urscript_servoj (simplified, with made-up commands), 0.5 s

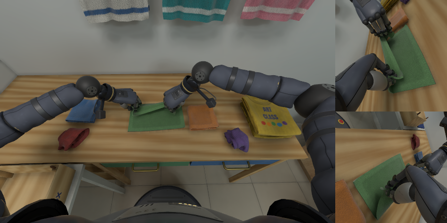R joints 75 33 -87 98 93 -58 -62, 497 -28 854, 31 0 -95, -42 90 -14, 0, tips 15 41 124, 23 54 126, 1 50 126, -13 50 122, -28 49 110. L joints 53 55 -65 108 79 -52 -31, 504 161 839, 16 1 -99, -30 95 -4, 0, tips 13 -43 124, 22 -55 127, 4 -57 125, -13 -47 121, -27 -49 110. Torso joints 653. Base. Head 0 54. Camera 123 0 1355, 58 0 -81, 0 -100 0
right: servoj([1.3112, 0.5772, -1.5191, 1.7170, 1.6234, -1.0077, -1.0736])
right: rq_move(255)
right: set_thumb([0.015, 0.041, 0.124])
right: set_index([0.023, 0.054, 0.126])
right: set_middle([0.001, 0.050, 0.126])
right: set_ring([-0.013, 0.050, 0.122])
right: set_little([-0.028, 0.049, 0.110])
left: servoj([0.9183, 0.9577, -1.1307, 1.8908, 1.3839, -0.8991, -0.5340])
left: rq_move(255)
left: set_thumb([0.013, -0.043, 0.124])
left: set_index([0.022, -0.055, 0.127])
left: set_middle([0.004, -0.057, 0.125])
left: set_ring([-0.013, -0.047, 0.121])
left: set_little([-0.027, -0.049, 0.110])
set_torso([0.653])
set_base([0.000, 0.000, 0.0000])
set_head([0.0015, 0.9487])

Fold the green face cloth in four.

right: servoj([1.2631, 0.6156, -1.5758, 1.8192, 1.4803, -0.9157, -0.9886])
right: set_thumb([0.018, 0.071, 0.109])
right: set_index([0.020, 0.035, 0.118])
right: set_middle([0.005, 0.040, 0.121])
right: set_ring([-0.011, 0.044, 0.120])
right: set_little([-0.027, 0.049, 0.110])
left: servoj([0.8576, 0.9818, -1.1551, 1.9360, 1.3052, -0.8260, -0.5467])
left: set_thumb([0.019, -0.072, 0.110])
left: set_index([0.019, -0.032, 0.117])
left: set_middle([0.005, -0.050, 0.122])
